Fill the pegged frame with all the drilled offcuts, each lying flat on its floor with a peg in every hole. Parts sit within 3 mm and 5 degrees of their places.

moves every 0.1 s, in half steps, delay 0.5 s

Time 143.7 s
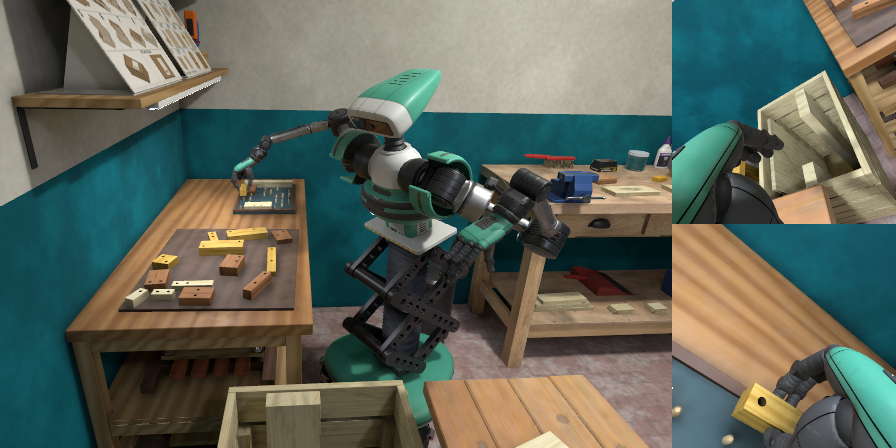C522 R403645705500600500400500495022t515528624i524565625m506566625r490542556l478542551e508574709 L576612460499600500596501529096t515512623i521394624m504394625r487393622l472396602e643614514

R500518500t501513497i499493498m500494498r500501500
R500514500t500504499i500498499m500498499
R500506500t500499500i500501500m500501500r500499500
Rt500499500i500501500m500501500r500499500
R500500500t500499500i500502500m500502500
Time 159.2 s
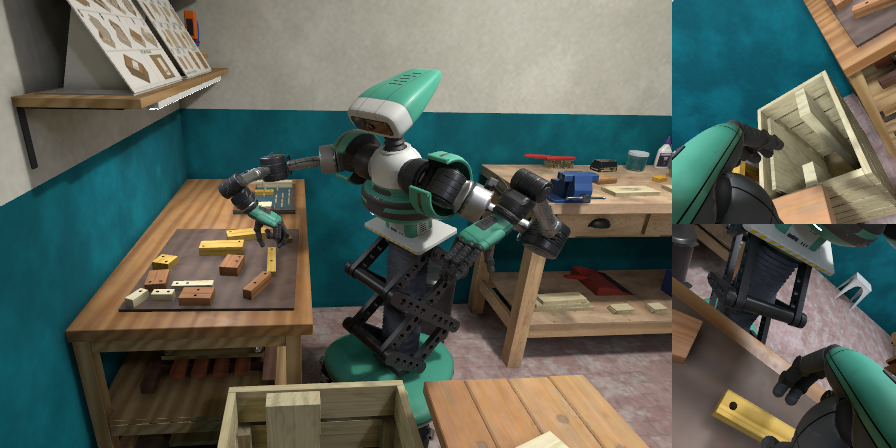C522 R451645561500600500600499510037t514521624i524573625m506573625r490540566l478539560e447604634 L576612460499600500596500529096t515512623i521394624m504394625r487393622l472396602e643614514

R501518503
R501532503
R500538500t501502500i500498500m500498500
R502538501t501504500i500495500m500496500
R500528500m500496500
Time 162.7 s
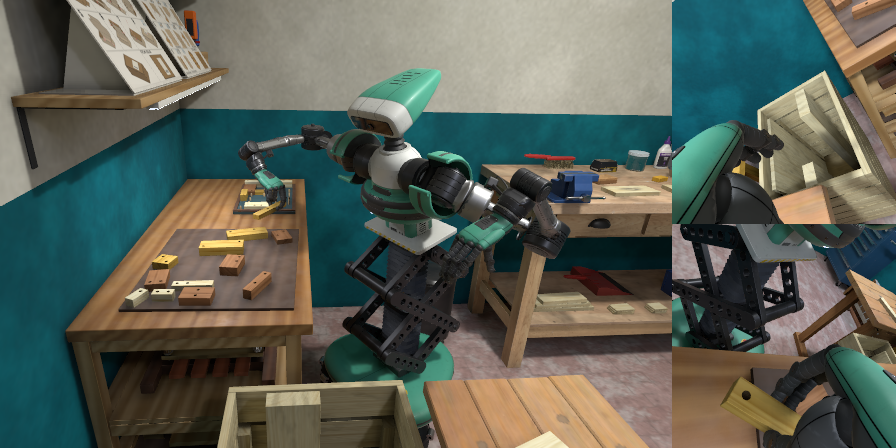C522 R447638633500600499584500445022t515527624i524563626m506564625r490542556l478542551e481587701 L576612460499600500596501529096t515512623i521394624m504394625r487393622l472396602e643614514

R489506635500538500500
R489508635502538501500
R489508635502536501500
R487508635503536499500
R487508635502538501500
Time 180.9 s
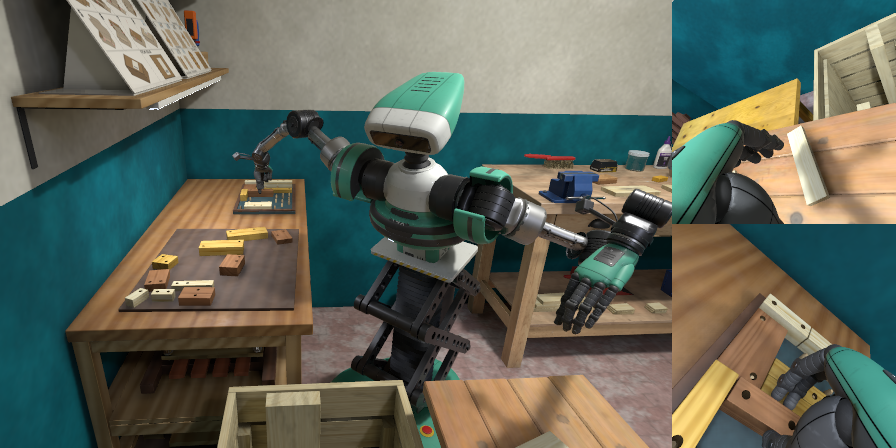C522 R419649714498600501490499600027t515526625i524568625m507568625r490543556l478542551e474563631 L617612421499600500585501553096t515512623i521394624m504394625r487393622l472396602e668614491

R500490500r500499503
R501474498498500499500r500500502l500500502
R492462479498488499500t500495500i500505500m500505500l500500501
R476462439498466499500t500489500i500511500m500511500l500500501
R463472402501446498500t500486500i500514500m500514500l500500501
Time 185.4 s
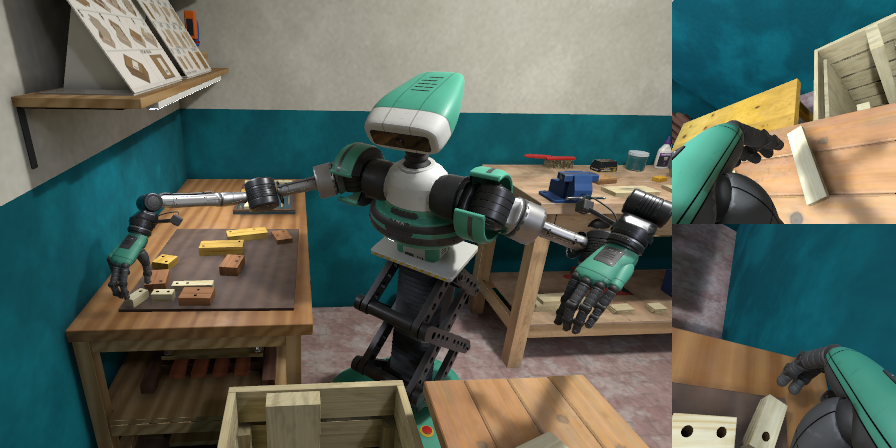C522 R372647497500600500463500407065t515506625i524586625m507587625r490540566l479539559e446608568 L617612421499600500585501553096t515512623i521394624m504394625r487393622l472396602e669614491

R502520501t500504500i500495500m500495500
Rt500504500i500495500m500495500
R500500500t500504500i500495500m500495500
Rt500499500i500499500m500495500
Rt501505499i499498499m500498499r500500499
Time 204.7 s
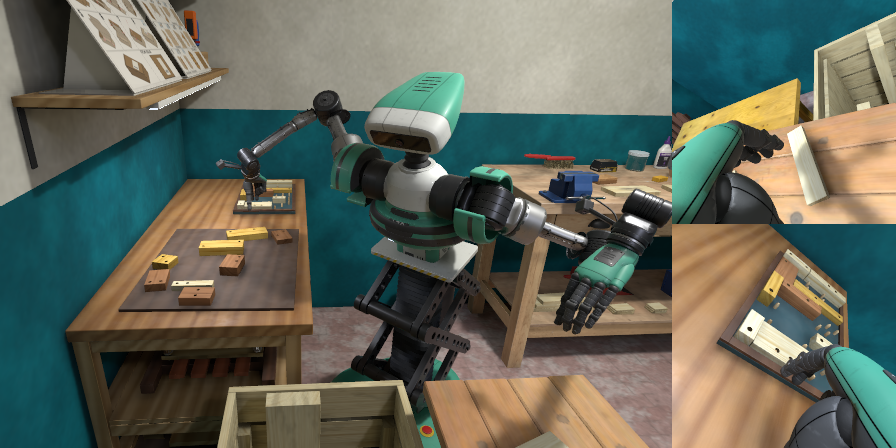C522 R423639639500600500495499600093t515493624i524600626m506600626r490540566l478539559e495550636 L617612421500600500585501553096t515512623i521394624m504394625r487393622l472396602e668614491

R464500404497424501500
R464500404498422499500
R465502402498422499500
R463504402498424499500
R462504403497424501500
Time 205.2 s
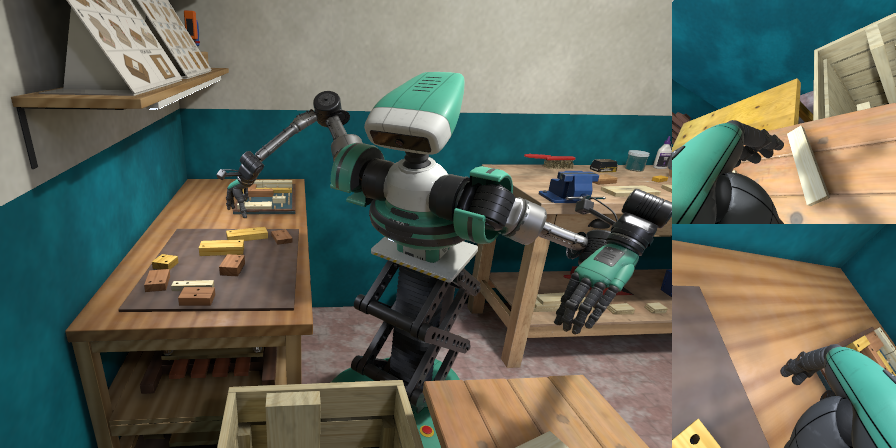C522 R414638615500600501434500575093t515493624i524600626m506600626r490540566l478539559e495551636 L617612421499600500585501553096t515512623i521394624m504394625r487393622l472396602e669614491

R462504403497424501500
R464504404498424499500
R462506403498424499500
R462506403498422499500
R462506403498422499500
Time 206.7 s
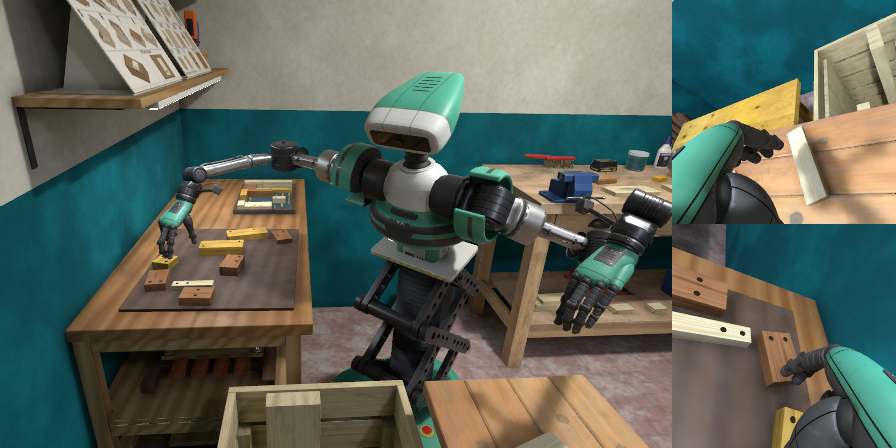C522 R386641542501600500460500408093t515493624i524600626m506600626r490540566l478539559e457590623 L617612421499600500585501553096t515512623i521394624m504394625r487393622l472396602e668614491

R491524476502480501500
R496514492502492501500
hold
hold
hold
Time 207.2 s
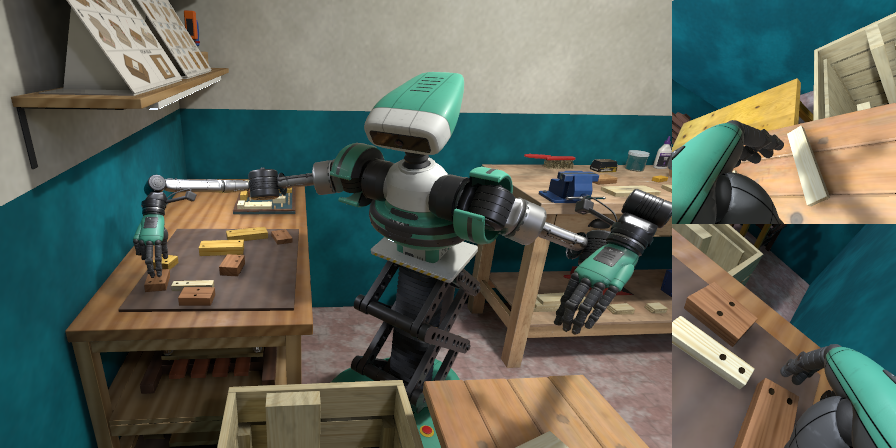C522 R378645522501600499513499401093t515493624i524600626m506600626r490540566l478539559e445605587 L617612421500600500585500553096t515512623i521394624m504394625r487393622l472396602e668614491

R500512500
R502526501t500502500i500498500m500498500
R502536501t500504500i500496500m500496500
R501532503t500504500m500496500
R502520501t500504500i500497500m500495500
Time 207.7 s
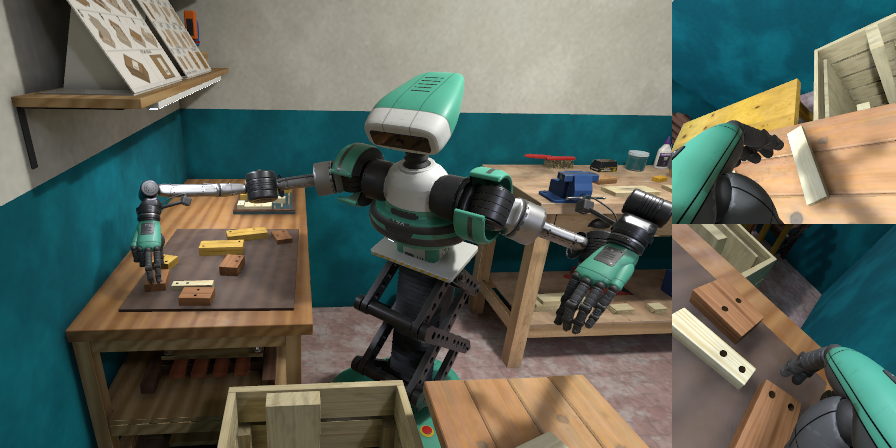C522 R378647520500600500520500402093t515493624i524600626m506600626r490540566l478539559e444604578 L617612421499600500585501553096t515512623i521394624m504394625r487393622l472396602e669614491

Rt500504500i500497500m500495500
R500500500t500504500i500497500m500495500
Rt500499500i500497500m500501500
Rt500506501i500499500m500498500
Rt500515501i500496500m500494499r500500497l501500497
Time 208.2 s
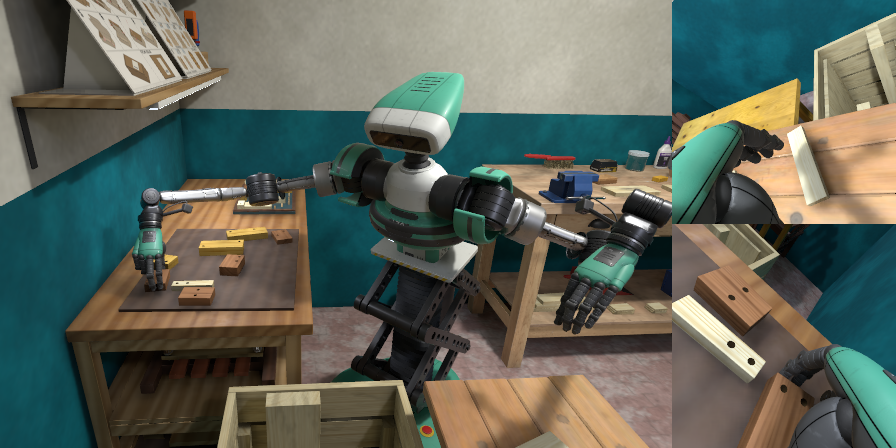C522 R378653521500600500519500402084t515497625i524596626m506596625r490540566l478539559e445607578 L617612421499600500585500553096t515512623i521394624m504394625r487393622l472396602e668614491

Rt501521501i499493501m500490499
Ri499492501r500500497
Rt501519500i499490501m500489500r500500497l501500498
R500492500l501501498
R500478500r500500497l500500498
R499454502t500518500r500500497l500500498
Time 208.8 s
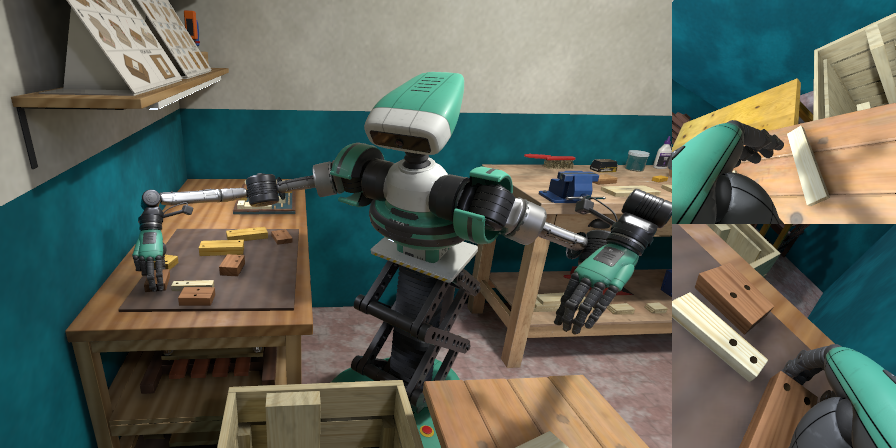C522 R378654521500600500519500402079t515500625i524594625m506594625r490540565l479539559e445607578 L617612421499600500585501553096t515512623i521394624m504394625r487393622l472396602e668614491

R499430502
R500424500r500501498l500501498
R500440500
R500464500
Rt500519500r499501499l500501499
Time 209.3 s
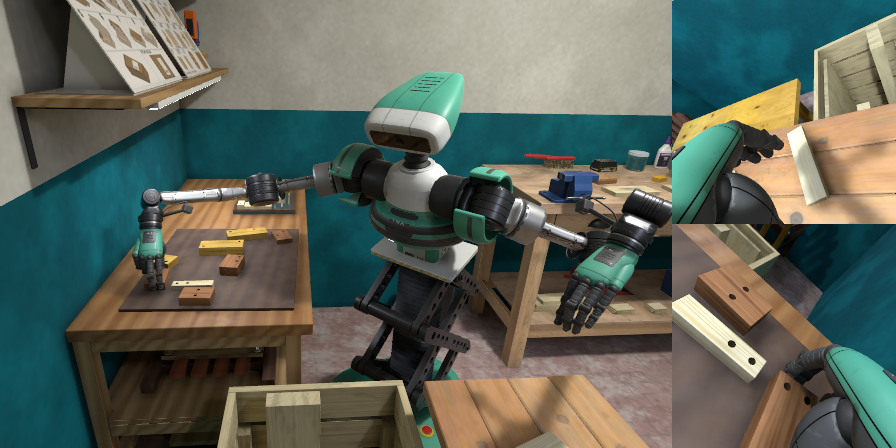C522 R378652521500600500519500402078t515501625i523594626m506593625r490540560l479540555e444607578 L617612421500600500585500553096t515512623i521394624m504394625r487393622l472396602e668614491

hold
hold
Rr500501499l500501499 B500499497
B501498488
B502495475
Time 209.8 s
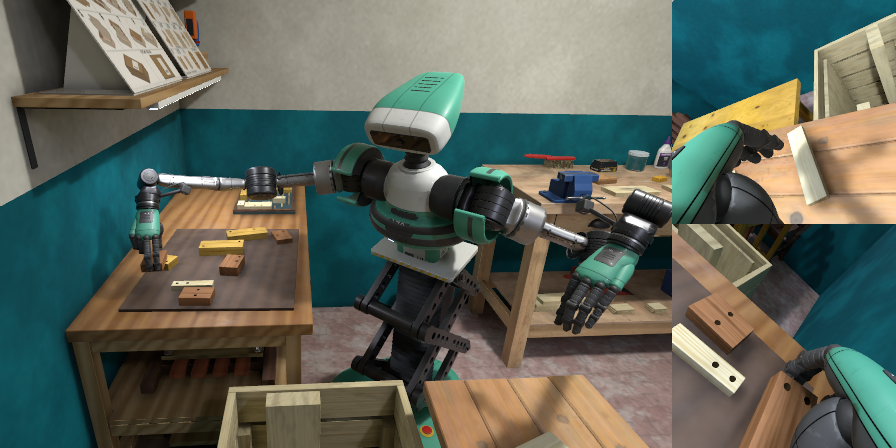C522 R378638521500600500519500402078t515501625i523593626m506593625r490541558l479540552e444601578 L617612421499600500585501553096t515512623i521394624m504394625r487393622l472396602e669614491

B503492460
R497500501 B503488448
B503486437
B504484429
B504484422
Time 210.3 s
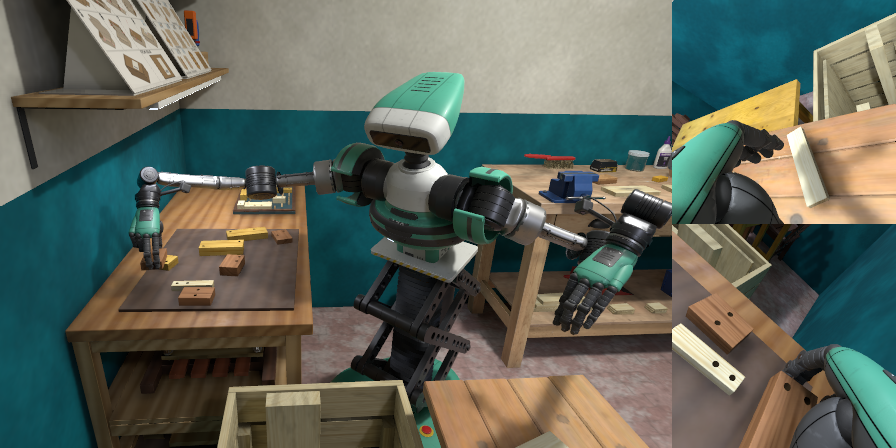C522 R377638523500600500518500402078t515501625i523593626m506593625r490542556l478542551e444601579 L616612421499600500585501552096t515512623i521394624m504394625r487393622l472396602e667614490

B504483418
B504483417
B504482419
B504483423
B504485430
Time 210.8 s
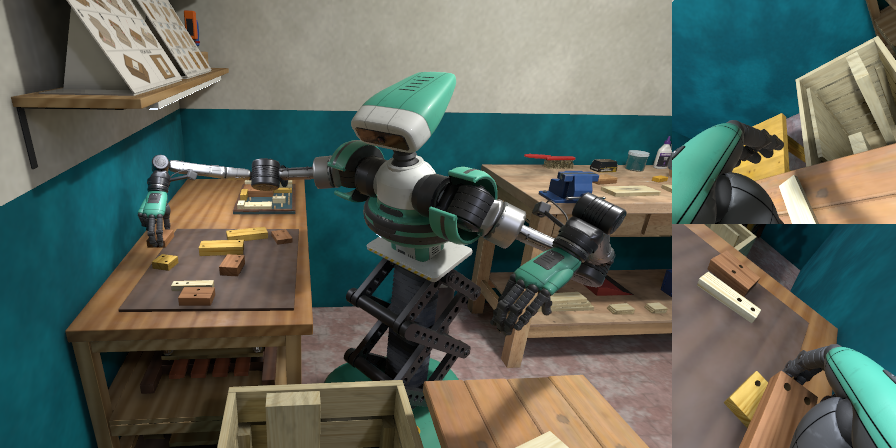C522 R369638562500600500500500400078t515501625i523593626m506593625r490542556l478542551e445601605 L584612418499600500593501536096t515512623i521394624m504394625r487393622l472396602e648614476

B504488439
B503490450
B502492462
B501495476
hold
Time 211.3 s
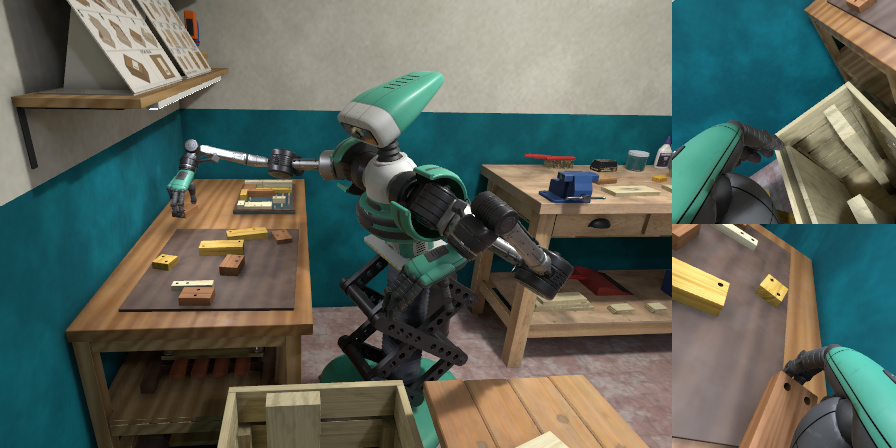C522 R370638622500600500472500404078t515501625i523593626m506593625r490542556l478542551e455601643 L537612424500600500600500508096t515512623i521394624m504394625r487393622l472396602e615614462

hold
hold
hold
hold
R501500503
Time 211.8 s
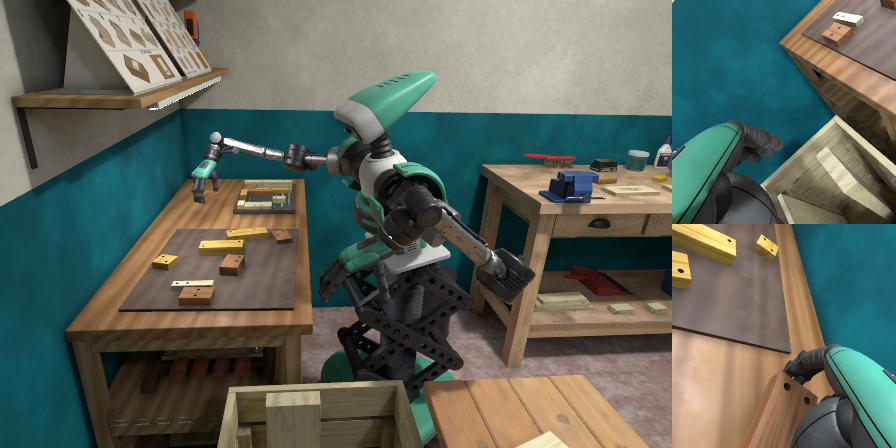C522 R379638656500600500457500410078t515501625i523593626m506593625r490542556l478542551e466601662 L512612433500600500600500492096t515512623i521394624m504394625r487393622l472396602e595614458

R509498511500504500500
R521496526500510500500
R539496553500518500500
R555494575500526500500
R571492593500532500500
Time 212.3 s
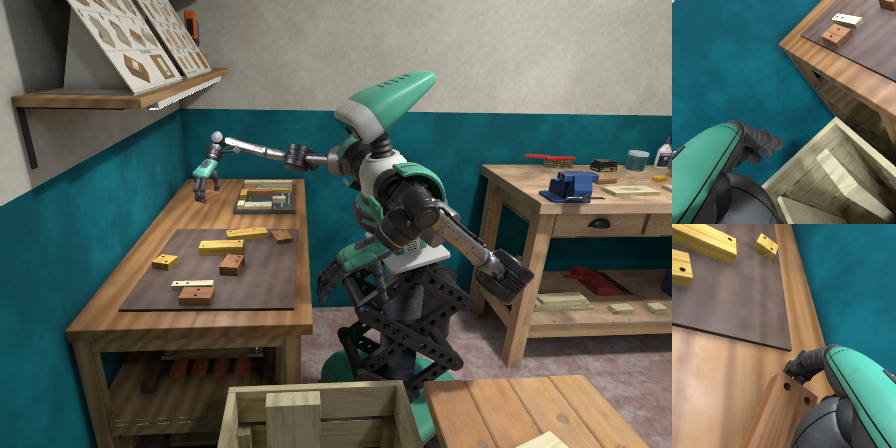C522 R379638656500600500457500410078t515501625i523593626m506593625r490542556l478542551e466601663 L511612433500600500600500492096t515512623i521394624m504394625r487393622l472396602e594614458

R577492599500536500500
R580494602500536500500
R578496601498538499500
R578498601498536499500
R578498601500536500500e590410527
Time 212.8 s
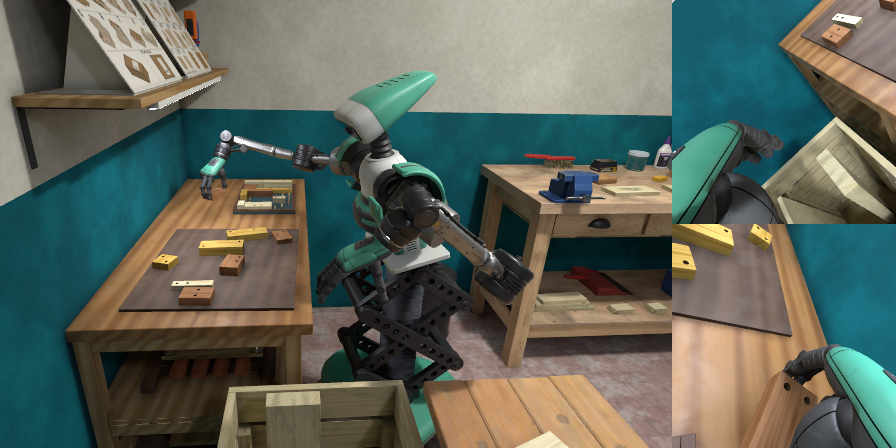C522 R386637665500600500447500415078t515501625i523593626m506593625r490542556l478542551e476604673 L511612433500600500600500492096t515512623i521394624m504394625r487393622l472396602e594614458

R580500604500536500500
R580502604500538500500
R578506603501538498500
R576508601501536498500
R576512601501536498500
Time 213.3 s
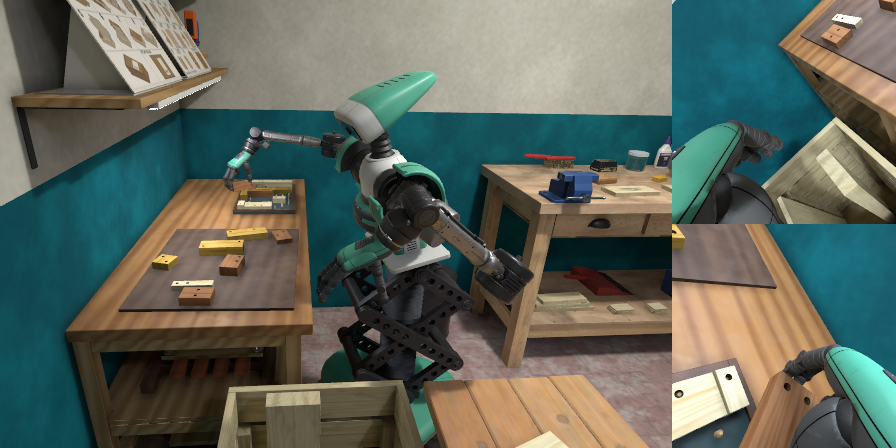C522 R405636690500600500423500436078t515501625i523593626m506593625r490542556l478542551e503591690 L512612433499600500600501492096t515512623i521394624m504394625r487393622l472396602e594614458

R576512601500536500500
R572514595500534500500e537502502
R565516584500530500500e532514504
R546520559501522498500e524520504
R526520536503512499500i500491500r500501500
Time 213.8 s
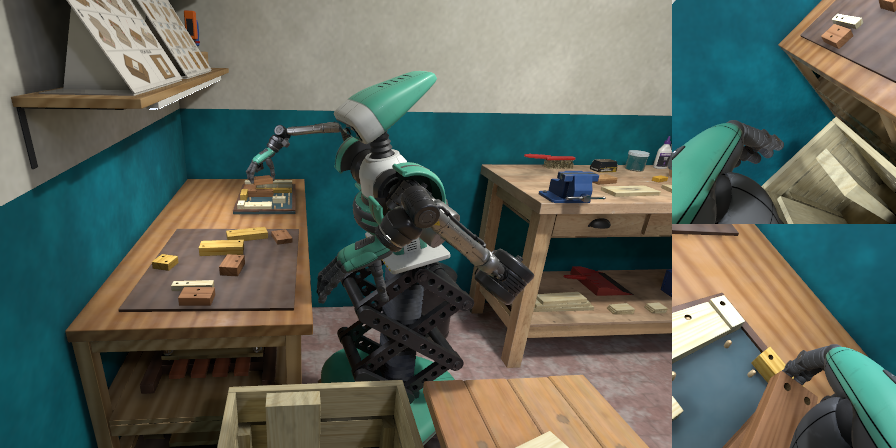C522 R425637715500600500407500463078t515501625i523593626m506593625r490542556l478542551e520576691 L512612433499600500600501492096t515512623i521394624m504394625r487393622l472396602e594614458

R510514514503504499500
hold
hold
hold
hold
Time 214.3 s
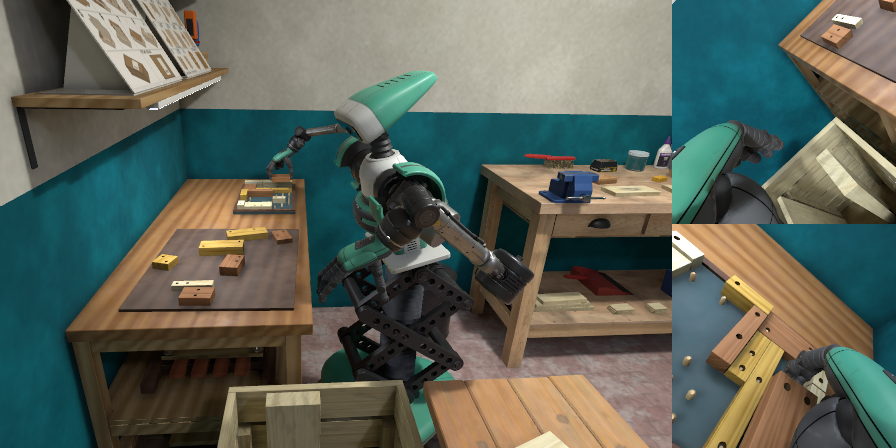C522 R442641737500600499401500490078t515501625i523593626m506593625r490542556l478542551e529576692 L512612433499600500600501492096t515512623i521394624m504394625r487393622l472396602e594614458

R499500497499502502500
R498504493
R498508493
R501512498
R500510500
R499508502
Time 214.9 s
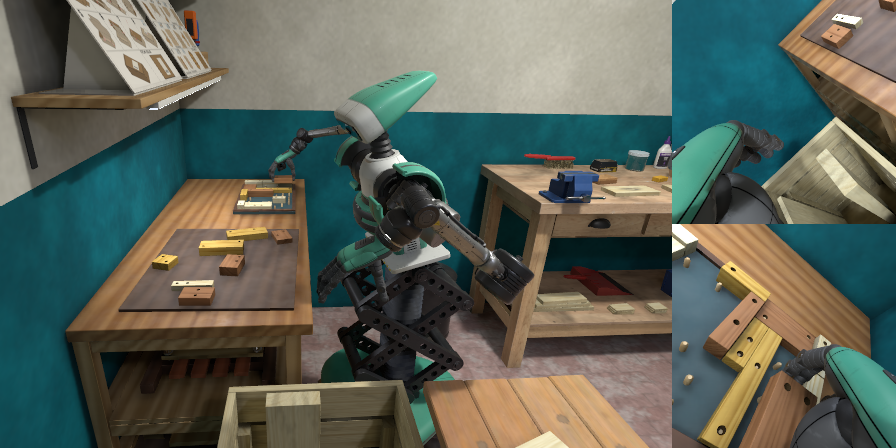C522 R444643739500600500400500492078t515501625i524593625m506593626r490543556l478542551e529577692 L512612433499600500600501492096t515512623i521394624m504394625r487393622l472396602e594614458

R499504502500498500500
R501504504
R501510504
R499518502
R500520500
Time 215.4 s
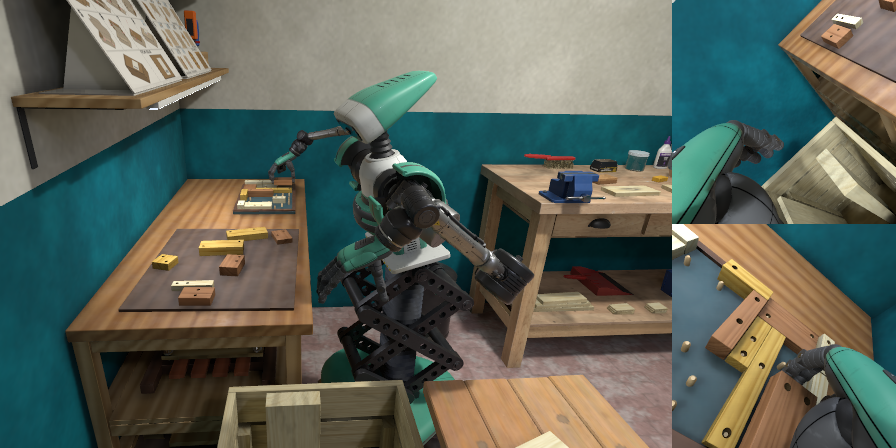C522 R443645738499600500400499493078t515501625i524593625m506593626r490543556l478542551e530577692 L511612433500600500600501492096t515512623i521394624m504394625r487393622l472396602e594614458

R500516500
R500514500
R500512500t500514501i500494501m499492500
R500510500t500505501i500498501m500497500
Rt500499500i500501500m500501500
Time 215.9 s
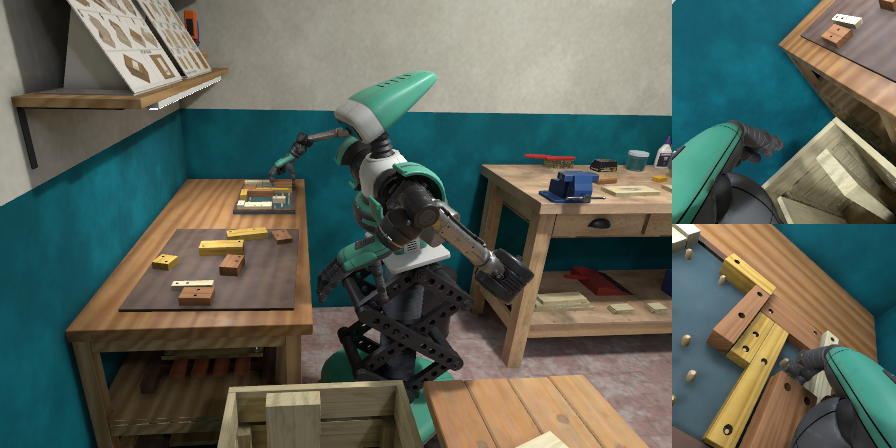C522 R443648739500600500400500492078t515501625i524593625m506593626r490543556l478542551e529579692 L512612433499600500600501492096t515512623i521394624m504394625r487393622l472396602e594614458

Rt500499500i500501500m500501500
Rt500499500i500502500m500502500
R500500500500502500500t500498500i500502500m500502500
Rt500497500i500504500m500504500
Ri500504500r500499501l500499501
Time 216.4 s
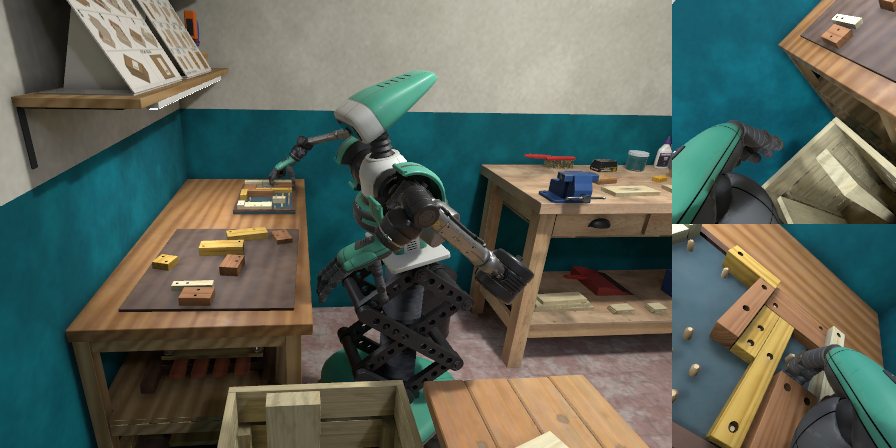C522 R443652739500600500400500492079t515499625i524594626m506593626r490543556l478542551e528580692 L511612433499600500600501492096t515512623i521394624m504394625r487393622l472396602e594614458

Rr500498504
Rr500499503l500499504
Ri500499500r500499507l501497504
Rr500499505l501498505
R500490500r500499505l501499504
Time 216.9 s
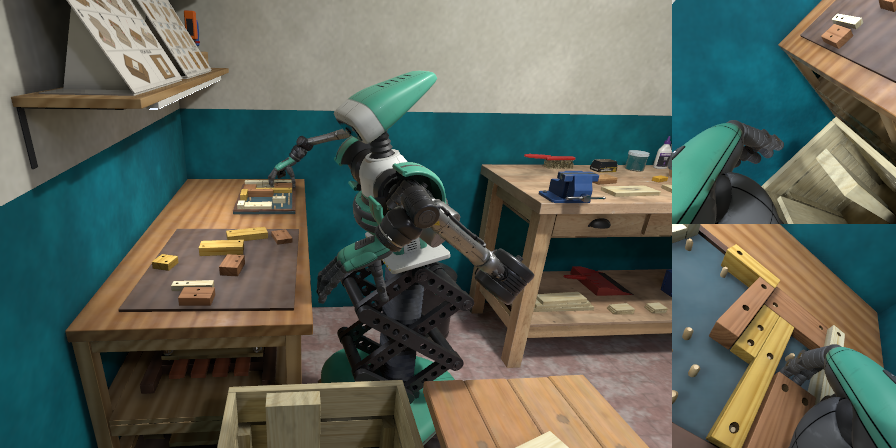C522 R443652739500600500400500493088t515495624i524598625m506598626r490543556l478542551e528580692 L512612433499600500600501492096t515512623i521394624m504394625r487393622l472396602e594614458

R500476500r500500502
R499458485500496500500r500500502l500500502
R497444459500490500500r500500501
R495448425500484500500t500498500i500502500m500502500
R491468392500478500500
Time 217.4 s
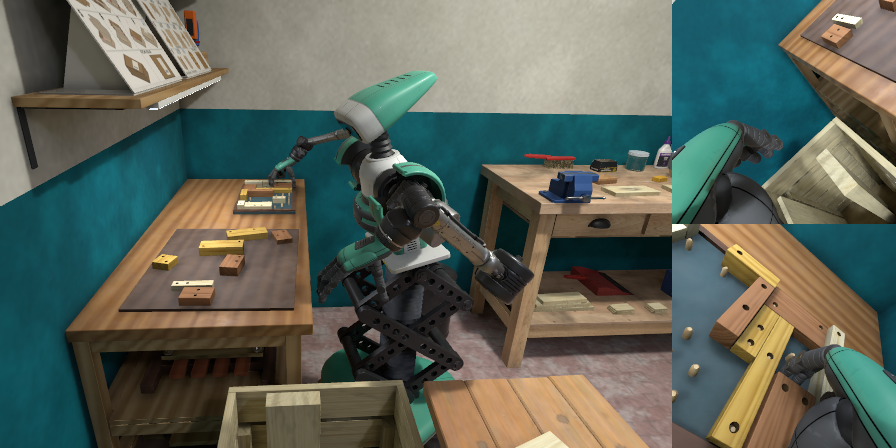C522 R443652739500600500400500493089t515495624i524599625m506599626r490540564l478539557e528580692 L512612433499600500600501492096t515512623i521394624m504394625r487393622l472396602e594614458

R489486372500474500500
R489494366500472500500e523472489
R489494366498472499500e514474490
R489494366498472499500e507480492
R489492366498472499500e502484494
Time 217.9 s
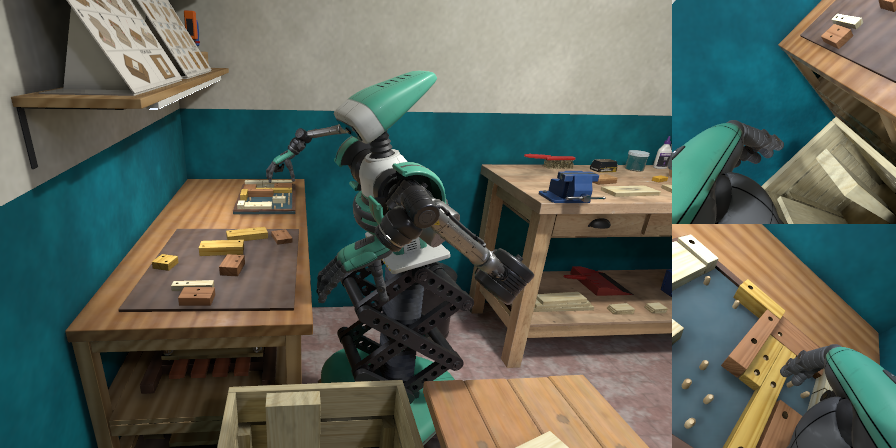C522 R442641729499600500401499485092t515493624i524600625m506600626r490540566l478539559e532575691 L512612433500600500600501492096t515512623i521394624m504394625r487393622l472396602e594614458

R489494368498472499500
R489494366498472499500
R489496366498472499500
R489496366499472502500
R487498367497472501500
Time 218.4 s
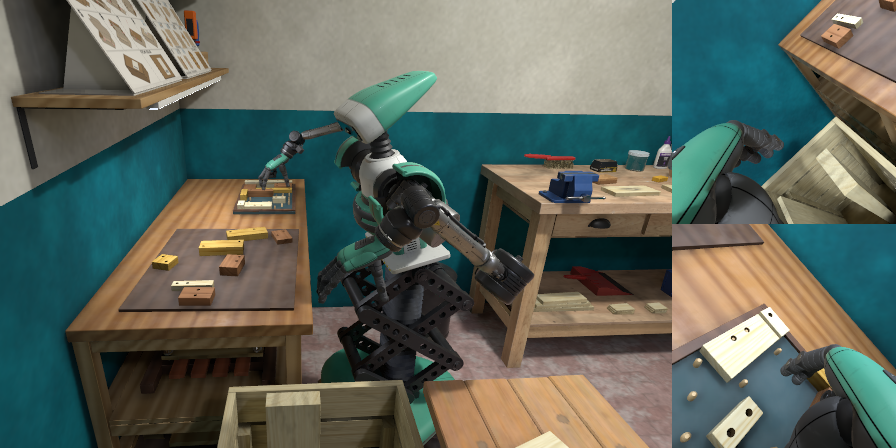C522 R439640696500600501407500462093t515493624i524601625m506600626r490540566l478539559e538569688 L512612433500600500600500492096t515512623i521394624m504394625r487393622l472396602e594614458

R489498368498472499500e449508507
R489500368498472499500e439512505
R489500368500472500500
R489502366499472502500
R487500367497474501500
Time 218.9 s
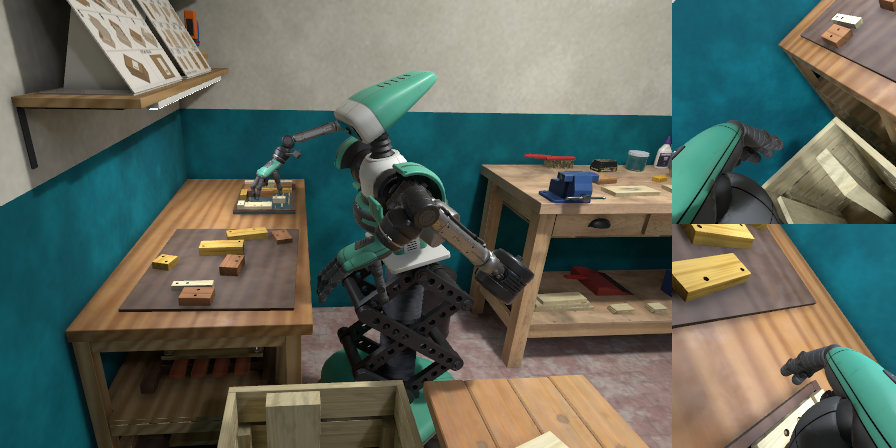C522 R436638662500600501419500441093t515493624i524601625m506600626r490540566l478539559e534567688 L512612433500600500600500492096t515512623i521394624m504394625r487393622l472396602e594614458

R489502368497474501500
R487502367497474501500
R487504367499472502500e387672461
R485504367499472502500
R487504365499472502500
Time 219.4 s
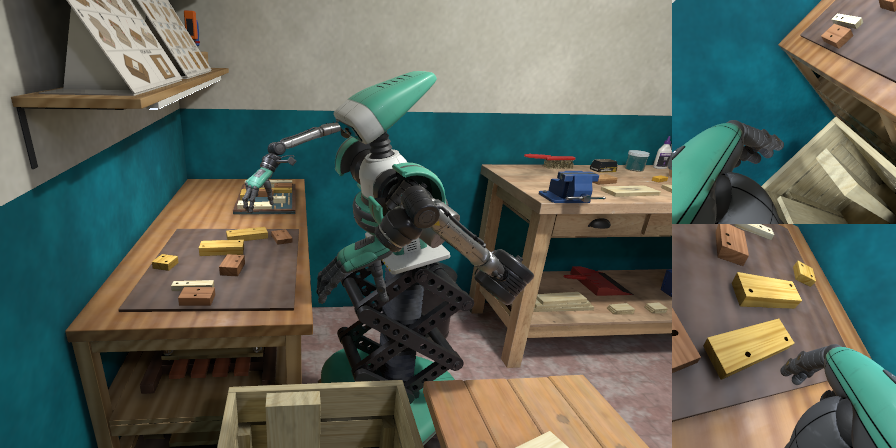C522 R433639629500600501436501423093t515493624i524601625m506601626r490540566l478539559e518572690 L512612433500600500600501492096t515512623i521394624m504394625r487393622l472396602e594614458

R490506364498472499500
R490506362500472500500
R490506364500472500500
R490506364499472502500
R490508368497472501500
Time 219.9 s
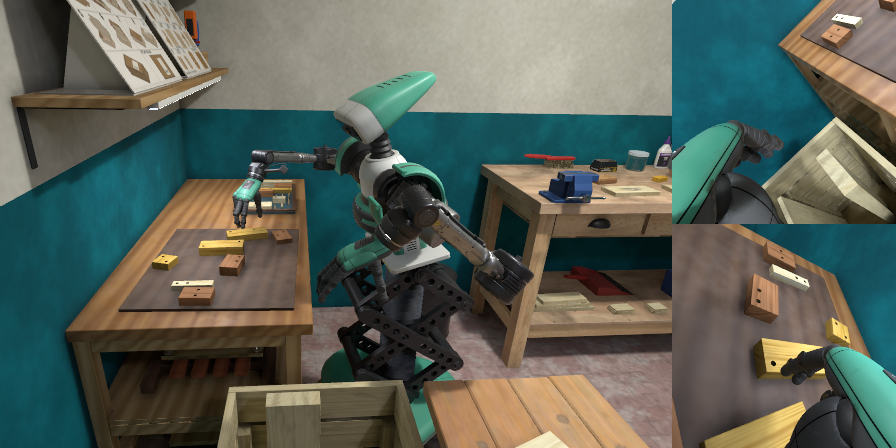C522 R429640596500600500456500410093t515493624i524601625m506601626r490540566l478539559e492607684 L511612433500600500600500492096t515512623i521394624m504394625r487393622l472396602e594614458

R491510375497474501500
R493514401497480501500
R496518436497486501500
R498518468
hold
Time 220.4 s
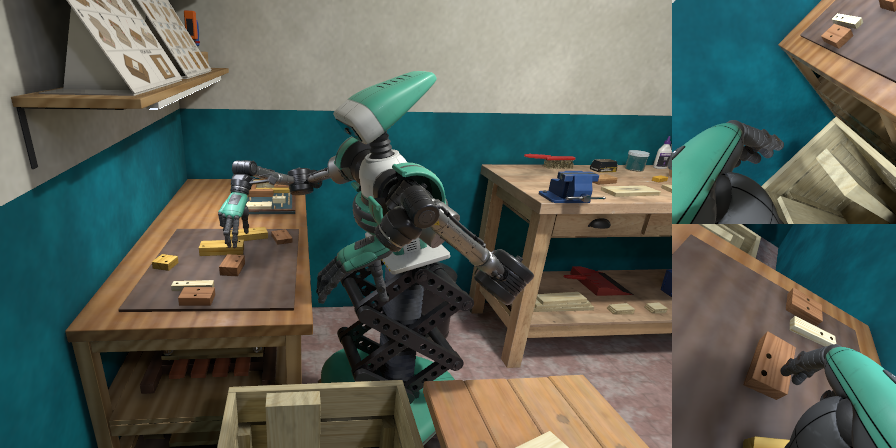C522 R426642562500600501478501402093t515493624i524601625m506601626r490540566l478539559e469623656 L511612433500600500600500492096t515512623i521394624m504394625r487393622l472396602e594614458

hold
R500500500500500500500
R500500500
hold
hold
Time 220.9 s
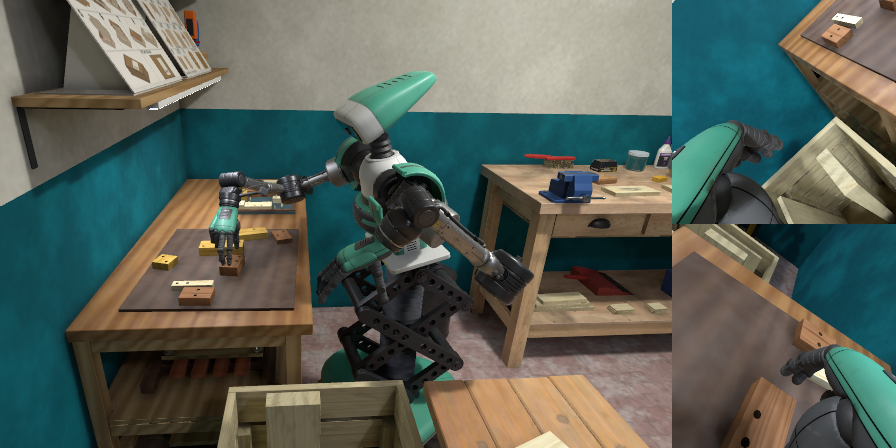C522 R424645544500600500491500400093t515493624i524601625m506601626r490540566l478539559e462625637 L511612433500600500600500492096t515512623i521394624m504394625r487393622l472396602e594614458

R502510501498498499500
R504520499t500502500i500497500m500498500
R504528499t500505500i500495500m500496500
R502526501m500496500
R500518500t500504500i500496500m500496500
Rt500504500i500496500m500496500
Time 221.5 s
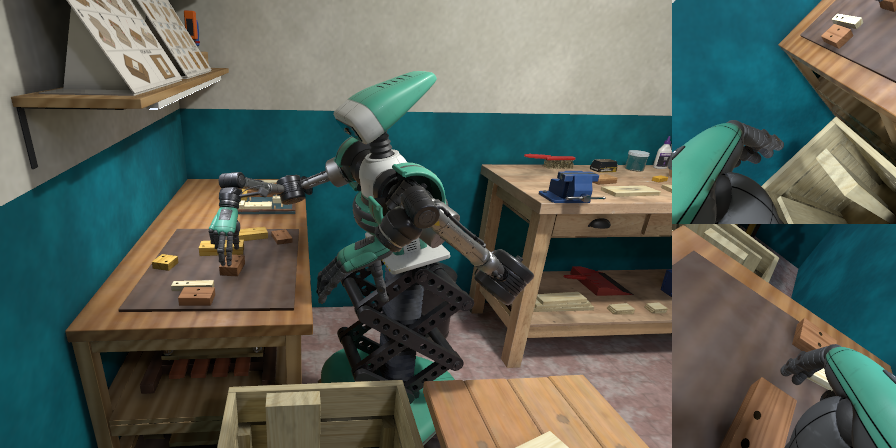C522 R424646544500600500491500400093t515493624i524601625m506601626r490540566l478539559e462625636 L511612433500600500600501492096t515512623i521394624m504394625r487393622l472396602e594614458

Rt500504500i500496500m500496500
Rt500499500i500501500m500495500
Rt500504501i500499501m500499500
Rt501513501i499495500m500496499r500500498l501501499
Rt501521501i499490501m500493500r500500497l501501497
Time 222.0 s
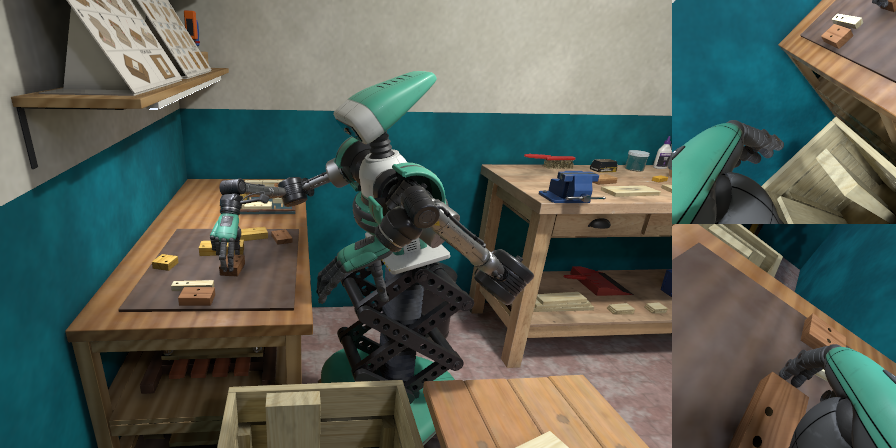C522 R425651544500600500492500400083t515498624i524595626m506596626r490540566l478539559e463627637 L511612433500600500600501492096t515512623i521394624m504394625r487393622l472396602e594614458

Rt501521500i499490500m500491499r500500497
Ri499489501m500490500r500500497l501500498
R500490500r500500497l500500498
R500472500t500520500r500500497l500500498
R501446511500502500500r500500497l500500498
R504420527500506500500e489466520
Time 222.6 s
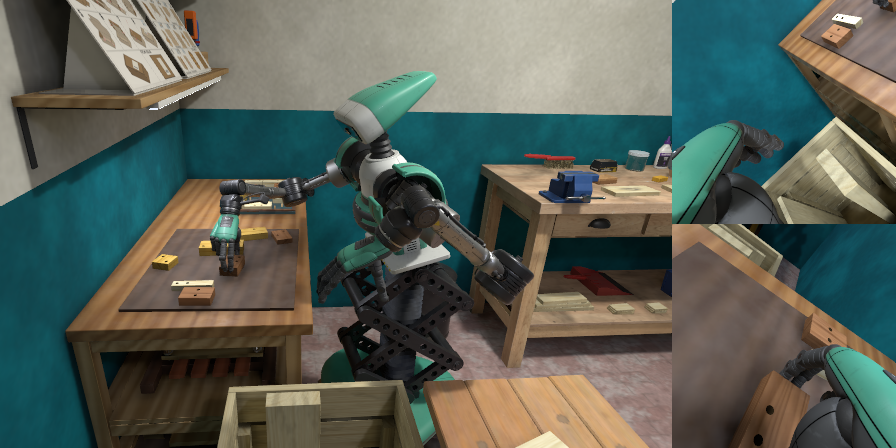C522 R425651543500600500492500400078t515501625i524594626m506594625r490540564l479540557e463628637 L511612433500600500600501492096t515512623i521394624m504394625r487393622l472396602e594614458

R507424561500514500500r500501497l500501498
R511450602500524500500
R513484633502530501500
R514492643502532501500r499501499l500501499
R514492643501532498500
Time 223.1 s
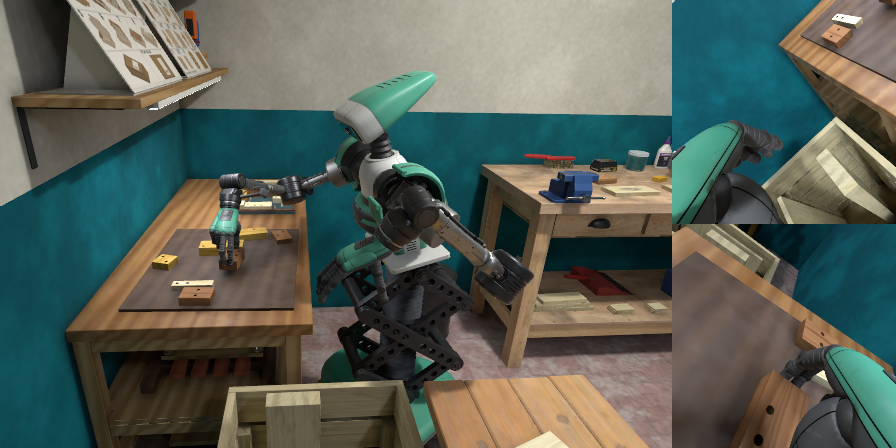C522 R425644545500600500491500400078t515501625i524593626m506593626r490540560l479540554e462626637 L511612433500600500600500492096t515512623i521394624m504394625r487393622l472396602e594614458

R515492642501532498500
R515494640501532498500i500489500r500501499l500500499e602428620
R516496636501532498500
R516496631501530498500
R515496621503526499500e617334561
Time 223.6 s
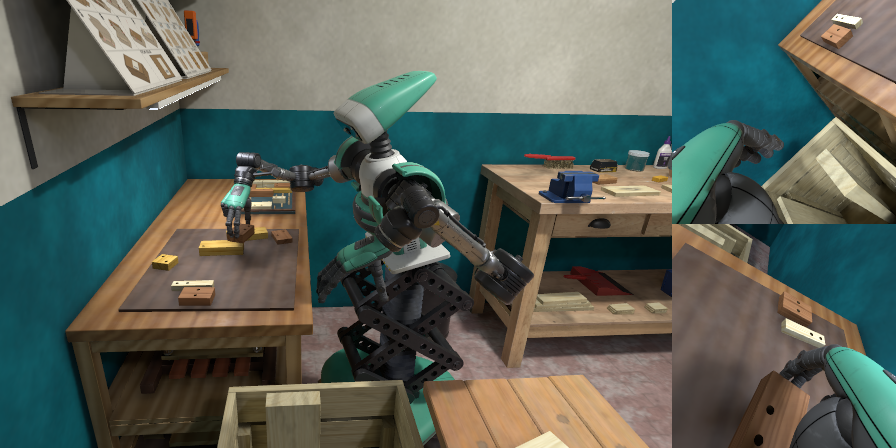C522 R428635572499600500470499405078t515501625i524593626m506593626r490541557l478541552e470621659 L511612433500600500600501492096t515512623i521394624m504394625r487393622l472396602e594614458

R514496618503526499500e616334532
R513496628503530499500
R514498637501532498500
R514498643501532498500
R514500643500532500500
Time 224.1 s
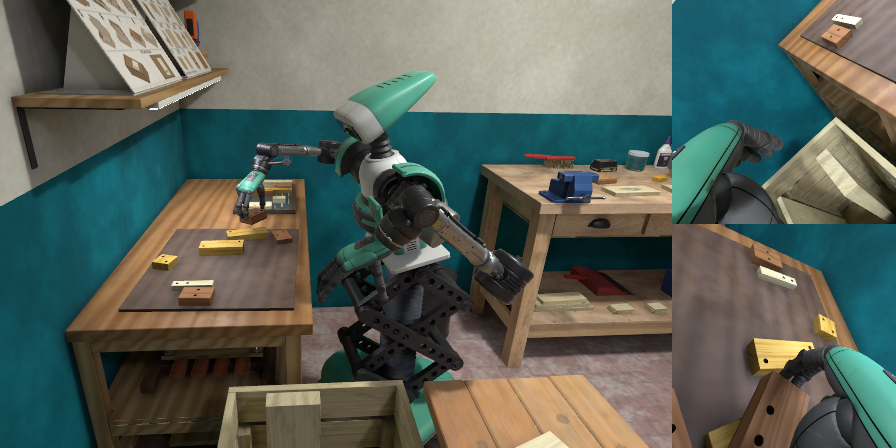C522 R432634606500600499446499416078t515501625i524593625m506593626r490542556l478542551e497600687 L511612433499600500600501492096t515512623i521394624m504394625r487393622l472396602e594614458

R515502642502534501500
R515502640503534499500
R515504642503532499500
R515506642501532498500
R513506641501532498500
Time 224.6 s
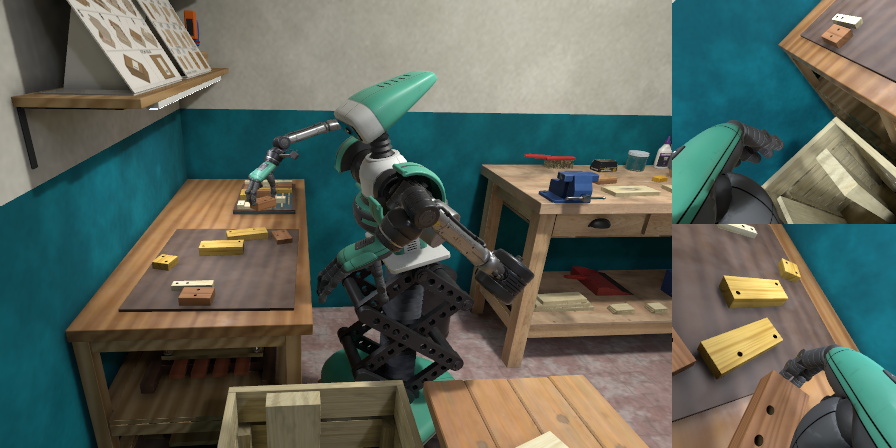C522 R436633638500600499426499433078t515501625i524593625m506593626r490542556l478542551e524568689 L512612433499600500600501492096t515512623i521394624m504394625r487393622l472396602e594614458

R513506639503532499500
R515508640503532499500
R515508640502532501500
R513508635502532501500e494508504
R511510626502530501500e487508506
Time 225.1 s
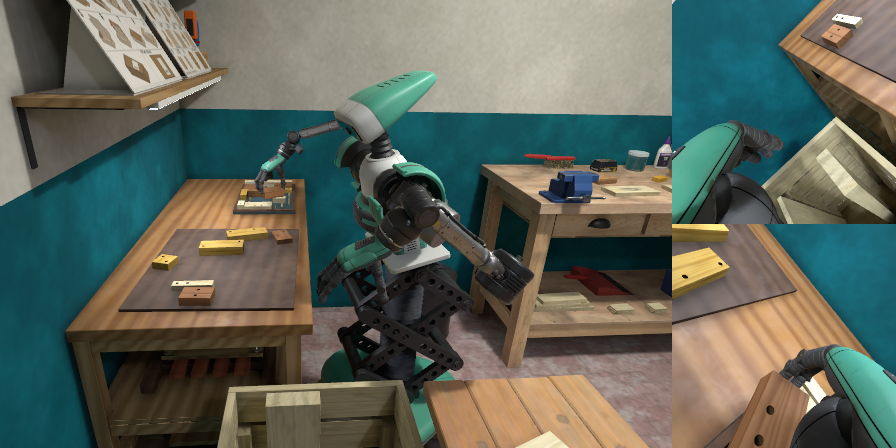C522 R440634674500600499410499457078t515501625i524593625m506593626r490542556l478542551e540565687 L512612433499600500600501492096t515512623i521394624m504394625r487393622l472396602e594614458

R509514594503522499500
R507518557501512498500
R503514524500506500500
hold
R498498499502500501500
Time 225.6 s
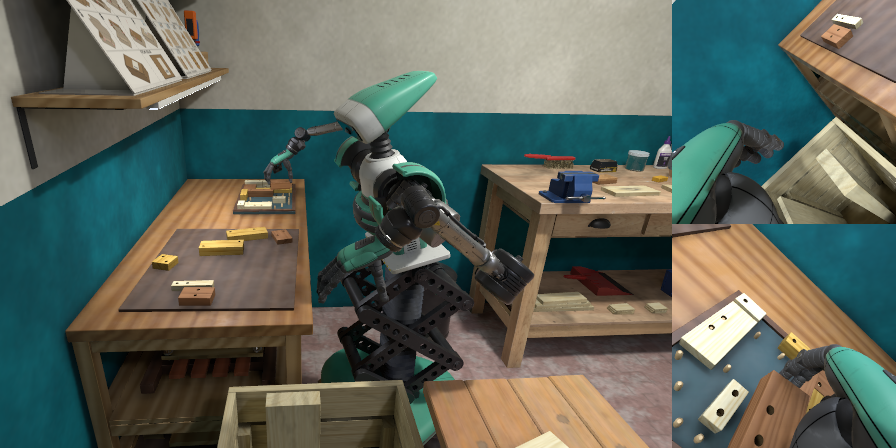C522 R444636708500600499401500483078t515501625i524593625m506593626r490542556l478542551e543568687 L512612433499600500600501492096t515512623i521394624m504394625r487393622l472396602e594614458

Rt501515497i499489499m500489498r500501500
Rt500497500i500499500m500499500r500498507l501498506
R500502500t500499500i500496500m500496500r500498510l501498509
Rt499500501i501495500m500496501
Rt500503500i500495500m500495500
